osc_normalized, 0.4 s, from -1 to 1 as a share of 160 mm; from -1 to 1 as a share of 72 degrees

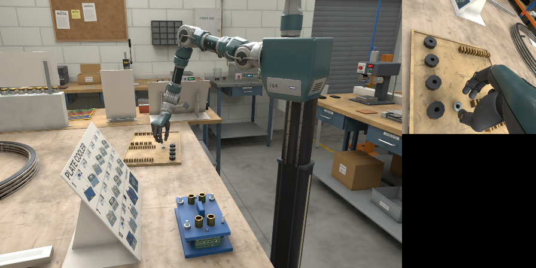R 215 -568 55, 3 1 -100, 97 24 3, 27, tips 15 26 124, 24 68 125, 7 68 125, -10 40 66, -21 39 59. Base. Camera 1042 529 545, -67 -67 -32, -71 71 0

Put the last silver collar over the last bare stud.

[-0.004, -0.016, -0.181, 0.000, 0.000, 0.000, 0.44, 0.000, 0.000, 0.000, 0.000, 0.000, 0.000, 0.000, 0.000, 0.000, 0.000, 0.000, 0.000, 0.000, 0.000, 0.000, 0.000, 0.000, 0.000]
